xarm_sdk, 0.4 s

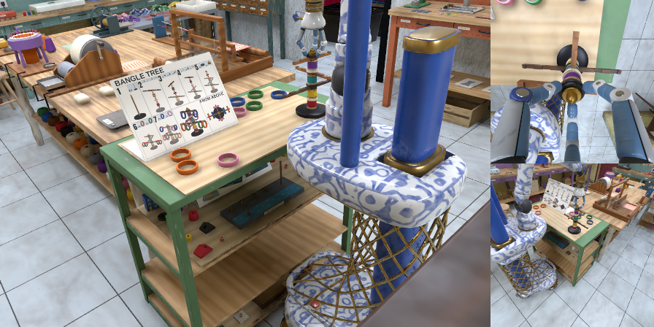R 401 -222 1110, 1 1 -100, -52 -86 -1, 38, tips 0 -27 146, 23 14 146, -23 14 146. Base. Camera -629 960 1560, 67 -53 -51, -65 -76 -7
arm.set_servo_cartesian([401.4, -222.2, 1110.0, -179.2, -0.5, -31.1])
arm.set_gripper_position(228)
arm.move_thumb(0.0, -27.0, 146.4)
arm.move_index(23.0, 14.0, 146.2)
arm.move_middle(-23.3, 13.9, 146.0)
base.move(0.0, 0.0, 0.0)

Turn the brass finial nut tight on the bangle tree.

arm.set_servo_cartesian([402.9, -220.2, 1130.8, -178.7, -0.4, -30.6])
arm.set_gripper_position(324)
arm.move_thumb(0.0, -37.6, 146.4)
arm.move_index(32.0, 18.5, 146.2)
arm.move_middle(-32.6, 18.6, 146.7)
base.move(0.1, -0.2, 0.0)
